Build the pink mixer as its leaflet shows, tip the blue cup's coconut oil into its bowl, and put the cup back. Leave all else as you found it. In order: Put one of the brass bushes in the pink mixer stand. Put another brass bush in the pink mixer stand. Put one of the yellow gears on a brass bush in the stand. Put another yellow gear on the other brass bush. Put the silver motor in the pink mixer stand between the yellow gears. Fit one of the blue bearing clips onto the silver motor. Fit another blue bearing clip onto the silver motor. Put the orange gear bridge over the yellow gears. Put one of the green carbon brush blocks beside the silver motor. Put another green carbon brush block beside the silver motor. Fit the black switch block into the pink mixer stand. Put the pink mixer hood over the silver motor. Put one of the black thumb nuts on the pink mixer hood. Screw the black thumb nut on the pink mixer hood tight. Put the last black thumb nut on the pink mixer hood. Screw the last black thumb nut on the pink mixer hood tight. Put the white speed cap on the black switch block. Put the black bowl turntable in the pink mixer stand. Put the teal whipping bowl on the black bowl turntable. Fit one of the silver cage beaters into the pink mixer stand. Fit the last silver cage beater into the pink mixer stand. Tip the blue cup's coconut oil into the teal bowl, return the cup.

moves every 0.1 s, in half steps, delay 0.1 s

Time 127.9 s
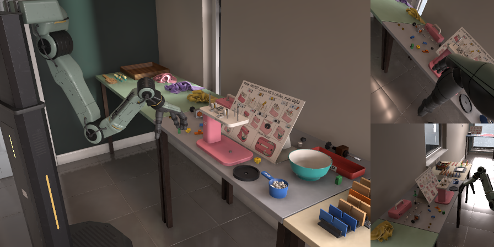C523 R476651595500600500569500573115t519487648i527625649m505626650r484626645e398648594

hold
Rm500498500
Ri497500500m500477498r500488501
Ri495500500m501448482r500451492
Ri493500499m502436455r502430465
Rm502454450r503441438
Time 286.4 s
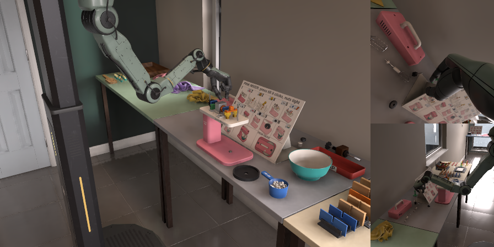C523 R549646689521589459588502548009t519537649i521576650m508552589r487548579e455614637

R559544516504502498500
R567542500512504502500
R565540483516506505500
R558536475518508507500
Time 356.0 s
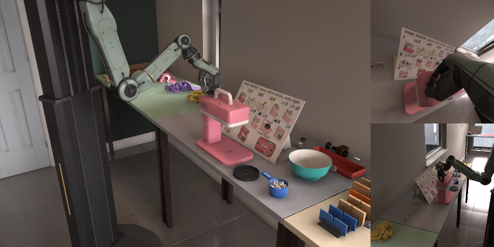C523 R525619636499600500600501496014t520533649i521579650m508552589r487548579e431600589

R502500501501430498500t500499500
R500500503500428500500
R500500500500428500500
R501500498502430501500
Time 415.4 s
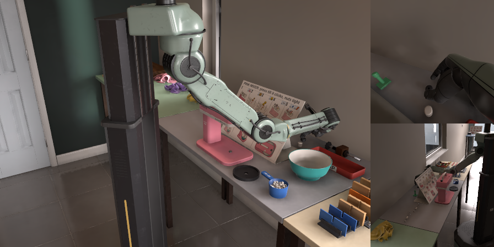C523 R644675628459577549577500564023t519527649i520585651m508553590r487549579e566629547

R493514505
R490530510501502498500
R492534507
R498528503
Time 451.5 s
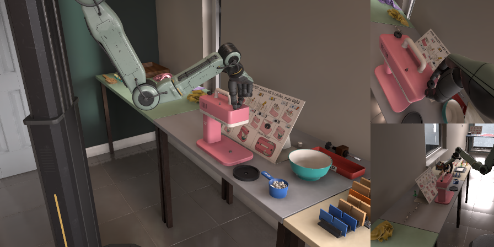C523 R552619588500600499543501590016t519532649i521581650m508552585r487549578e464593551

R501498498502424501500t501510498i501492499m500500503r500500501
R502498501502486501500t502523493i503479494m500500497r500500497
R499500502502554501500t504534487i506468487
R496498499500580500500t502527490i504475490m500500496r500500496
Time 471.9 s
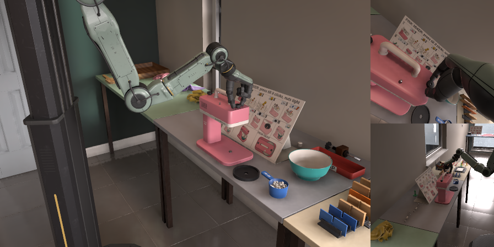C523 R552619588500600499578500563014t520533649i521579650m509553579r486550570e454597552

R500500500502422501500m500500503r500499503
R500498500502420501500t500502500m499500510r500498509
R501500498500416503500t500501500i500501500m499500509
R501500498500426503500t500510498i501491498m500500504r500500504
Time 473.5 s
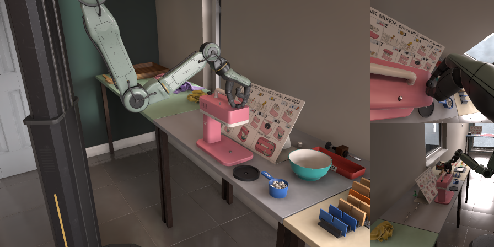C523 R552619588500600501600500495010t519537648i521577649m508553576r486551568e448598557

R502500501497574500500t502509498i501492498
R502500501497576500500t502511497i501490497
R502500501499580502500t502512497m500500499r500500499
R502498501499572502500t502509498i501493498r500500499
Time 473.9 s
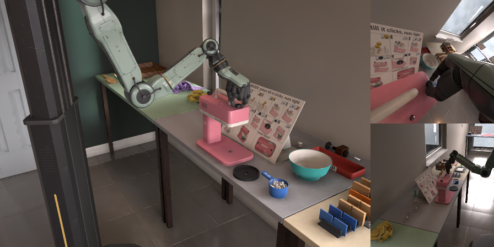C523 R552619588501600501580500440009t519537648i521576649m508553577r486551568e455595564

R502498501497512500500t500503500i500498500m500501500
R502498501499448502500t501500500i500501500m500500501r500500501
R498498499499422502500t501500500i500501500
R500500497499422502500t500499500i500501500
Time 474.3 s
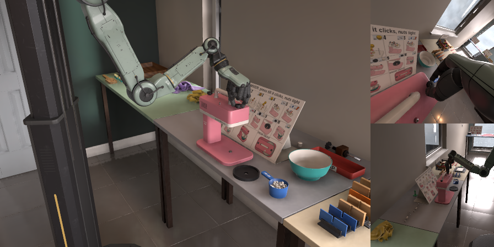C523 R552619588500600499594500465012t520535649i521578649m508554577r486551568e452596562

R501502498500424500500
R500502500502426501500t500499500i500501500
R500502500502428501500i500500499
R498500499501428498500t500499499i500499500
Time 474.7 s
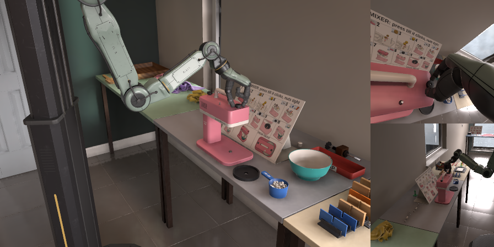C523 R552619588500600499599500513013t520534649i521579649m508554577r486551569e449598556

R498500499500430500500
R500502500502428501500t500499500i500500501m500499502r500499502
R500502500502426501500
R501500498502426501500
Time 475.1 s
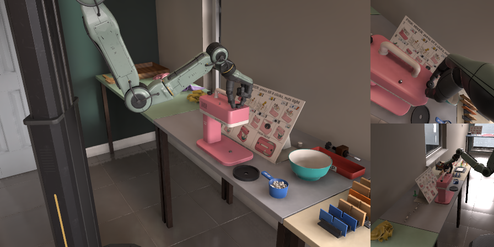C523 R552619588501600499578500563014t520533648i521579650m508553578r486551570e454597552

R501500498502422501500t500499500
R501500498500420503500t500501500i500499500m500500511r500498509
R500500500500416503500t500503500i500498500
R500500500500420503500t501512497i502489497m500500506r500499505
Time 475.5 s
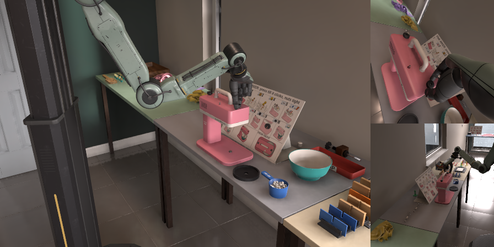C523 R552619588501600499527501596013t520534648i521578650m508552587r486548577e468591551

R501498498502450501500t501521494i503479493m500500497r500501497
R498498499502482501500t501521494i503478493r500500496
Rt500514497i502485496m500500496r500500497
Rt500514496m500500496r500500497
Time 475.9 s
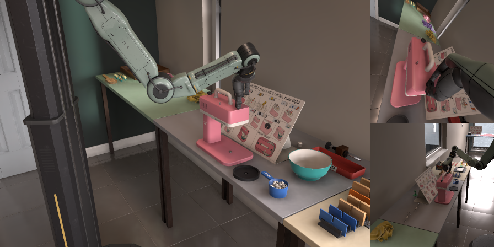C523 R552619588500600500505500600008t520537648i521576650m508552584r486549575e474588551

R500500500500506500500t501508498i502490497m500500496r500501497
R500500500500538500500t501505499i501493498m500500496r500501497
R500500500500570500500t501503499i501495499m500500496r500501497
R498500499500582500500t501502499i500497499m500501497r500501497
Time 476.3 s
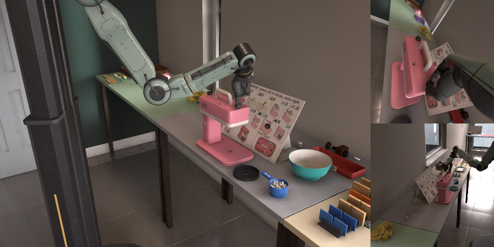C523 R552619588500600500533500594009t520536648i521576650m509552579r486550571e467591551

R498500499500580500500t501500500i500499500m500501500r500501499
R500500500500576500500m500500503r500500502
R500500500498574499500t501502500i500496499r500499503
R500500500498574499500
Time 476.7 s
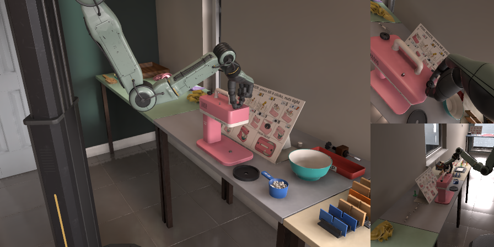C523 R552619588499600500581501559011t520535648i521577650m509552580r486550571e454597553

R498500499500572497500t501504499
R498500499498570499500
R500500500498570499500t501503499m500500501
R500500500498570499500t501504499i501495499
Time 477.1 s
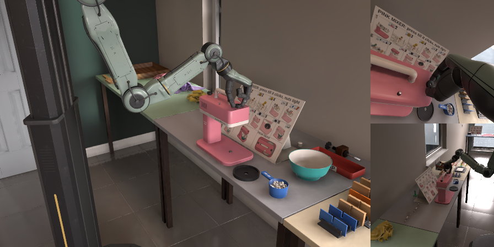C523 R552619588500600501600500508010t520536648i521577650m509552581r486550572e449598556

R500500500497570500500t501505499i501494499m500501500r500500499
R500500500497572500500t501507499i501492499m500501498r500501498
R499500502498576499500m500500497r500501497
R499500502500580500500t501505499i500495499m500500497
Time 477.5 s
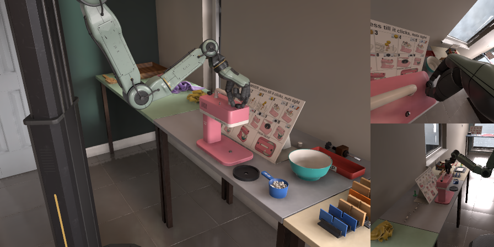C523 R552619588501600500588500453010t520536648i521576650m509553579r486551570e452596562

R500500500499570502500t500503499i500497499m500500499r500500499
R502500501499512502500t500501500i500499500m500500501r500500501
R500500500499448502500t501500500i500501500m500500502
R498500499499422502500t501500500
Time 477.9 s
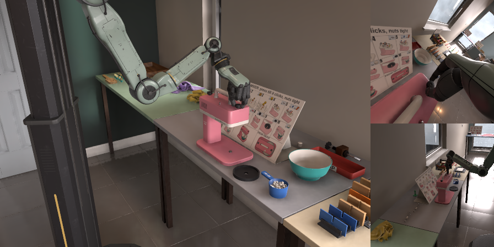C523 R552619588500600500583500444011t520535649i521577651m509553579r486551570e454595564

R500500497500422500500t500499500i500501500
R500500500503424500500
R502500501503426500500t500497500i500502500
R500500500501428498500i500503500
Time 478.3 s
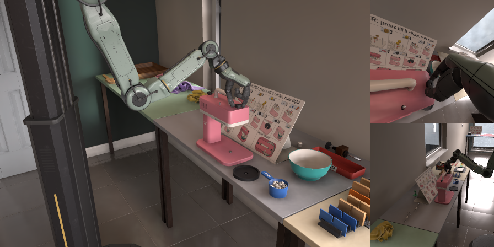C523 R552619588500600499600500500013t520534649i521579651m509553580r486551570e449598557

R498500499500430500500t500498500r500500501
R498500499502430501500m500500501r500499502
R500500500503428500500m500500502r500499502
R503500500503428500500m500500504r500499503
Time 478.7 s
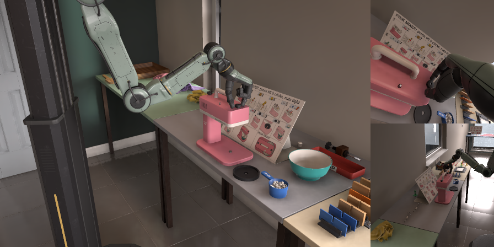C523 R552619588500600499586500552016t520532649i521581651m509553581r486550572e452597553

R503500500502426501500m500500503r500499503
R500500500500422503500m499500503r500499503
R500500500500420503500t500502500i500496499m499500506r500499506
R501500498502418501500t500503500i500495499
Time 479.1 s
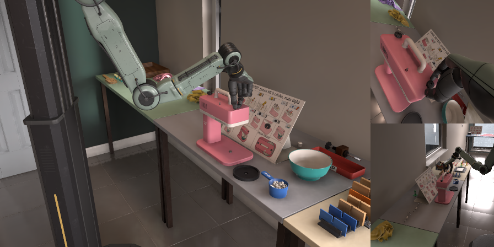C523 R552619588500600499542501591016t520532649i521581650m508553586r486548576e464593551

R501500498502420501500t500512497i501486496m500500502r500500501
R500498500502450501500t501522493i503478493m500500496r500500496
Rt502524492i504474491r500500496
R498498499500498503500t501518495i503481494m500500496r500500496
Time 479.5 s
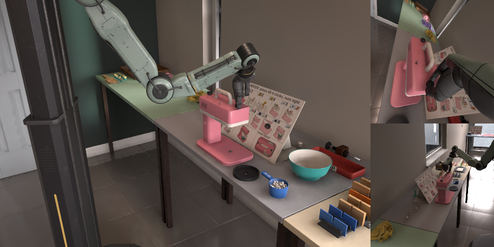C523 R552619588501600500505500600008t520537648i521576649m508553585r486548576e474588551

Rt501517495m500500496r500500497
R498498499500500500500t501514496i503484495r500501497
Rt501510497i502488497m500500496r500501497
Rm500500496r500501497
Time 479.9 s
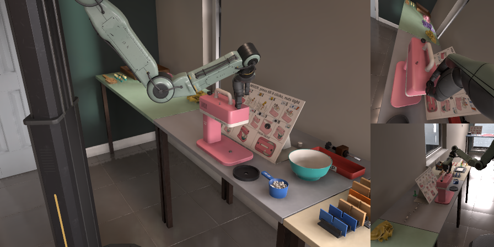C523 R552619588500600500505500600008t520537648i521576650m508553581r486549572e474588551

Rt501514496i502484495r500501497
R497498500500502500500i503483495m500501497r500501497
R499500502500514500500t501516495i503481494r500501498
R500500500500528500500m500501498r500502498
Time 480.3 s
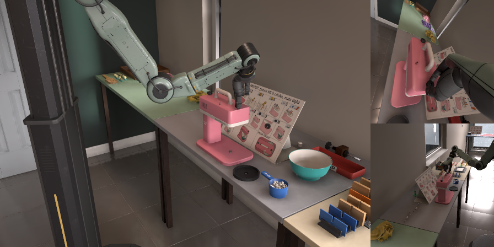C523 R552619588500600500513500599009t519537648i521575650m508554576r486551568e473588551

R498498499500536500500
R498498499500536500500t503517495
R500498500500526500500
R500500500500516500500
